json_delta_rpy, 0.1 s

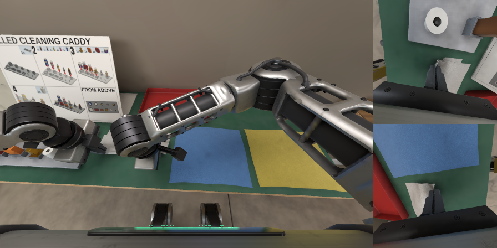R 301 95 22, 30 -1 -95, -95 4 -30, 2. L 310 287 20, 21 -2 -98, 98 -6 21, 2. Base. Head 0 52. Camera 115 0 412, 62 0 -79, 0 -100 0

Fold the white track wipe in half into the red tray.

{"right": {"grip": 0.00}, "left": {"position": {"x": -1.7, "y": 0.2, "z": 0.0}, "rotation": {"roll": 0.0, "pitch": 1.3, "yaw": -0.1}, "grip": 0.20}}
